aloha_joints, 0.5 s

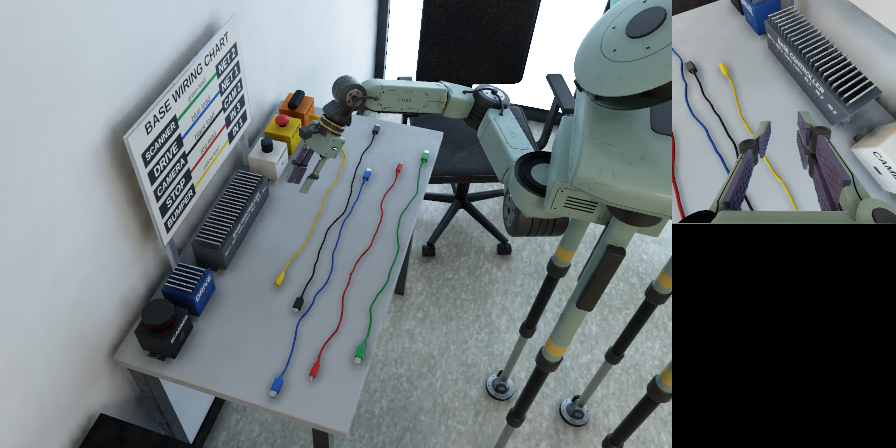R joints 70 87 -76 105 -75 69 -23, 768 -33 106, 34 51 -79, 84 -54 1, 34. Torso joints 600. Base. Camera 350 918 1093, 22 -63 -74, -95 -32 0
[1.230, 1.527, -1.324, 1.838, -1.300, 1.208, -0.408, 0.28, 0.600, 0.000, 0.000, 0.000]

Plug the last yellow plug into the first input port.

[0.925, 1.659, -1.365, 1.785, -1.254, 1.349, -0.441, 0.28, 0.600, 0.000, 0.000, 0.000]
